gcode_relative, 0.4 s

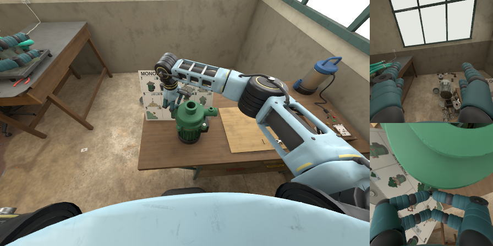R 533 17 201, 7 -5 -100, -86 50 -9, 3, tips 19 -10 109, 19 9 108, -19 6 108, -19 -6 108. L 477 426 527, 100 4 -7, 3 -99 -14, 112, tips 19 66 131, 19 -66 131, -19 -66 131, -19 66 131. Base. Camera 123 -3 676, 53 -4 -84, -8 -100 0

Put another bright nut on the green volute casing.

T1 G91 G1 X-0.6 Y0.2 Z-3.0 A0.0 B0.0 C0.0 S0.0
